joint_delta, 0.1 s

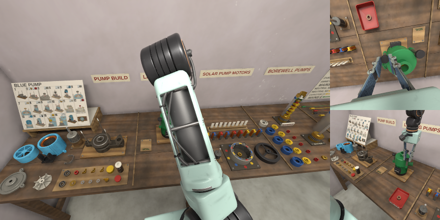R joints -18 41 -37 92 28 57 151, 558 -74 213, -1 0 -100, -1 100 0, 25. Torso joints 435. Base. Camera 2 119 779, 73 -14 -66, -19 -98 0

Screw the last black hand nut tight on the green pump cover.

R500500499500501500504516 B500500500
